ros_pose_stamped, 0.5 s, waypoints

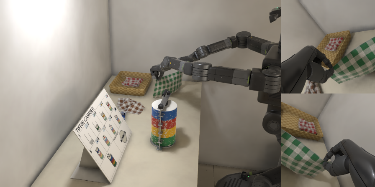R 652 -203 157, 24 -1 -97, 94 -26 24, 0, tips 17 40 123, 20 53 125, 7 45 63, -10 43 56, -22 42 51. L 729 13 157, 19 -14 -97, -89 39 -24, 0, tips 19 -39 123, 20 -53 124, 7 -45 63, -10 -43 56, -22 -42 51. Base. Camera -110 1662 954, 45 -77 -44, -86 -51 0
right_pose: {position: {x: 0.6522, y: -0.2029, z: 0.1572}, orientation: {x: 0.788, y: 0.603, z: 0.095, w: 0.078}}
right_gripper: {position: 0.0000}
right_thumb: {thumb_x: 0.0172, thumb_y: 0.0403, thumb_z: 0.1231}
right_index: {index_x: 0.0204, index_y: 0.0532, index_z: 0.1245}
right_middle: {middle_x: 0.0066, middle_y: 0.0450, middle_z: 0.0629}
right_ring: {ring_x: -0.0100, ring_y: 0.0427, ring_z: 0.0557}
right_little: {little_x: -0.0223, little_y: 0.0419, little_z: 0.0506}
left_pose: {position: {x: 0.7292, y: 0.0125, z: 0.1569}, orientation: {x: -0.542, y: 0.831, z: -0.114, w: 0.043}}
left_gripper: {position: 0.0000}
left_thumb: {thumb_x: 0.0191, thumb_y: -0.0395, thumb_z: 0.1229}
left_index: {index_x: 0.0196, index_y: -0.0533, index_z: 0.1241}
left_middle: {middle_x: 0.0067, middle_y: -0.0447, middle_z: 0.0629}
left_ring: {ring_x: -0.0098, ring_y: -0.0427, ring_z: 0.0560}
left_little: {little_x: -0.0218, little_y: -0.0417, little_z: 0.0509}
base: {forward: 0.0000, left: 0.0000, turn_left: 0.000}

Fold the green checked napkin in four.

right_pose: {position: {x: 0.6514, y: -0.2029, z: 0.1568}, orientation: {x: 0.789, y: 0.602, z: 0.095, w: 0.078}}
right_thumb: {thumb_x: 0.0174, thumb_y: 0.0576, thumb_z: 0.1158}
right_index: {index_x: 0.0195, index_y: 0.0368, index_z: 0.1170}
right_middle: {middle_x: 0.0066, middle_y: 0.0443, middle_z: 0.0637}
right_ring: {ring_x: -0.0100, ring_y: 0.0428, ring_z: 0.0554}
right_little: {little_x: -0.0219, little_y: 0.0419, little_z: 0.0507}
left_pose: {position: {x: 0.7304, y: 0.0130, z: 0.1575}, orientation: {x: -0.538, y: 0.833, z: -0.117, w: 0.045}}
left_thumb: {thumb_x: 0.0175, thumb_y: -0.0553, thumb_z: 0.1165}
left_index: {index_x: 0.0197, index_y: -0.0373, index_z: 0.1166}
left_middle: {middle_x: 0.0066, middle_y: -0.0445, middle_z: 0.0629}
left_ring: {ring_x: -0.0099, ring_y: -0.0425, ring_z: 0.0563}
left_little: {little_x: -0.0215, little_y: -0.0418, little_z: 0.0509}
